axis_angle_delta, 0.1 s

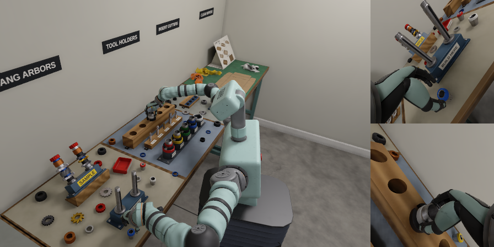R 628 -474 104, 0 0 -100, 100 -9 0, 39, tips 13 13 105, 18 65 106, 3 64 106. L 437 330 71, 0 0 -100, -91 42 0, 43, tips 13 -11 105, 20 -67 105, 5 -67 105. Base. Camera 137 920 1002, 15 -82 -55, -97 -22 6

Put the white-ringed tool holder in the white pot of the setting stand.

right position: 0.0 0.0 0.0; rotation: 0.89 0.14 0.44 0.1; gripper: 5.3; thumb: 0.0 -0.6 0.0; index: 0.0 0.6 0.0; middle: 0.0 0.8 0.0
left position: 0.0 0.0 0.0; thumb: 0.0 0.0 0.0; middle: 0.0 0.0 0.0
base: 0.0 0.0 0.0
